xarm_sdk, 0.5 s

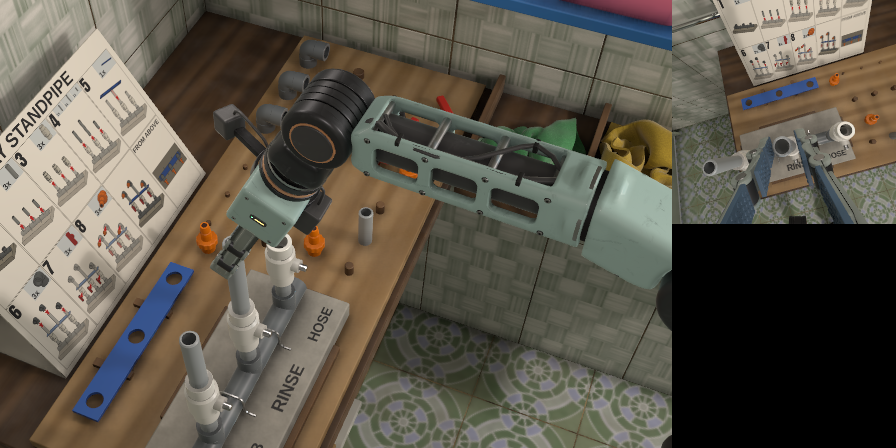R 573 142 330, 41 11 -90, 26 -97 0, 30. Base. Camera 83 552 1156, 40 -48 -78, -77 -64 0
arm.set_servo_cartesian([573.5, 142.4, 330.2, -180.0, -25.2, 15.1])
arm.set_gripper_position(187)
base.move(0.0, 0.0, 0.0)

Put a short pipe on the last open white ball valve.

arm.set_servo_cartesian([573.7, 142.5, 345.6, -180.0, -25.3, 15.1])
arm.set_gripper_position(237)
base.move(-0.1, -0.2, 0.0)
